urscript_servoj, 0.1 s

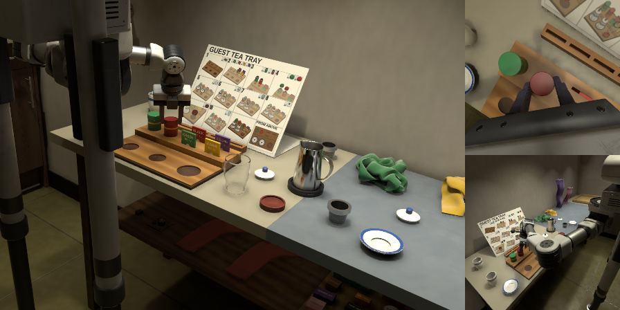R joints -82 89 99 119 116 81 -86, 686 216 88, 25 25 -94, 71 -70 0, 44. Torso joints 679. Base. Camera -327 -719 611, 75 51 -42, 59 -80 7
servoj([-1.4278, 1.5490, 1.7280, 2.0778, 2.0279, 1.4058, -1.4998])
rq_move(153)
set_torso([0.679])
set_base([0.000, 0.000, 0.0000])

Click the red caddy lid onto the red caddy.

servoj([-1.4296, 1.5585, 1.7110, 2.0794, 2.0087, 1.4128, -1.4946])
rq_move(175)
